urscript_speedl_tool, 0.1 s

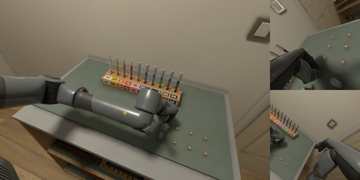R 347 230 168, 0 100 0, 33 0 94, 96, tips 17 -13 122, 29 106 123, 6 107 125, -18 107 121. L 155 518 355, 0 100 6, -84 3 -55, 6, tips 16 -35 124, 24 -56 125, 6 -59 125, -13 -40 62. Base. Camera 562, 3 69 73, 100 -4 0

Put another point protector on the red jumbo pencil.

speedl(in_tool([0.000, 0.000, 0.000, 0.00, 0.00, 0.00]), a=5) # right
rq_move(0) # right
set_thumb([0.000, 0.000, 0.000]) # right
set_index([0.000, 0.000, 0.000]) # right
set_middle([0.000, 0.000, 0.000]) # right
set_ring([0.000, 0.000, 0.000]) # right
speedl(in_tool([-0.066, 0.000, -0.105, 0.00, 0.00, 0.00]), a=5) # left
rq_move(255) # left
set_thumb([-0.002, 0.011, 0.005]) # left
set_index([0.000, 0.000, 0.000]) # left
set_middle([0.000, 0.000, 0.000]) # left
set_ring([0.000, 0.000, 0.000]) # left
set_base([0.000, 0.000, 0.00])
